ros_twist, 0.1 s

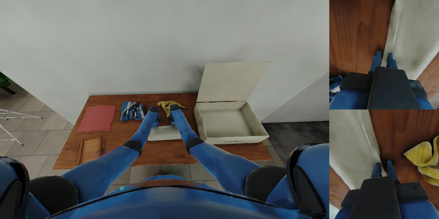R 575 -97 13, 0 1 -100, 100 0 0, 20. L 566 52 13, 0 0 -100, -100 0 0, 20. Base. Camera 103 -3 874, 60 -3 -80, -4 -100 0

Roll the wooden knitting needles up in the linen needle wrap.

right_twist: {linear: {x: -0.011, y: 0.000, z: 0.060}, angular: {x: 0.01, y: -0.07, z: 0.00}}
right_gripper: {position: 0.023}
left_twist: {linear: {x: -0.010, y: 0.000, z: 0.050}, angular: {x: 0.00, y: 0.00, z: 0.00}}
left_gripper: {position: 0.023}
cmd_vel: {linear: {x: 0.000, y: 0.000}, angular: {z: 0.00}}
